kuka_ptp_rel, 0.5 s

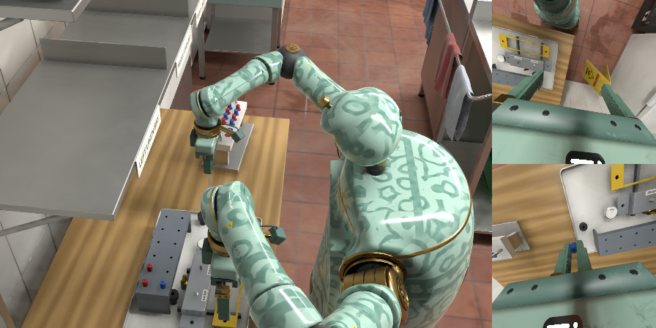R joints 108 57 -99 112 130 -106 89, 445 -269 196, 1 1 -100, 2 100 1, 12. L joints 157 53 -120 126 164 -108 98, 323 230 352, 0 0 -100, 0 100 0, 110. Torso joints 353. Base. Camera 233 870 1221, 7 -75 -66, -99 -11 2

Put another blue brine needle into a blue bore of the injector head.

R: PTP_REL {A1 2.12, A2 16.60, A3 0.98, A4 -1.45, A5 3.52, A6 -7.86, A7 -11.17}
R: GRIP(8.7)
